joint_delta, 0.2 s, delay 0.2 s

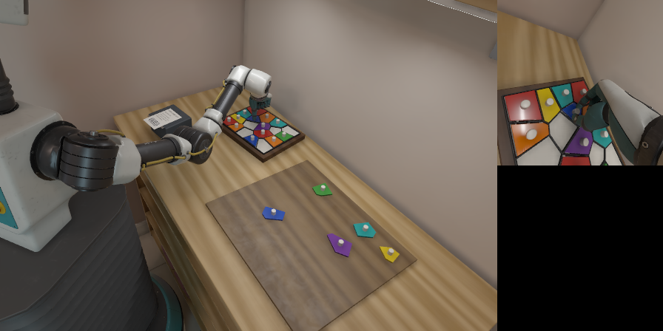R joints 65 11 55 18 -78 -18, 723 -306 47, 0 0 -100, 98 21 0, 3, tips 15 34 125, 16 59 126, 6 44 68, -10 41 61, -21 40 55. Torso joints 233. Base. Camera -301 -638 772, 70 24 -68, 36 -93 4

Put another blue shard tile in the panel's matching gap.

R499500499501502499507t500495500i500504500m500500500r500500500l500500500 B500500500
